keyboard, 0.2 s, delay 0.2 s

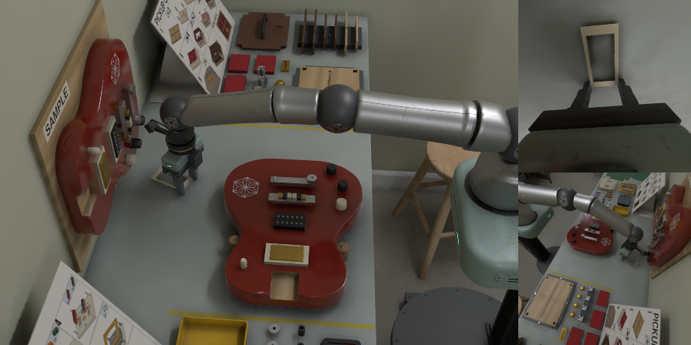R -200 1195 1170, 0 100 0, 47 0 88, 49. Base. Camera 1207, -1 70 71, 100 2 0

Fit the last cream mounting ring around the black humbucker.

> d1 r4 s13 q17 x10
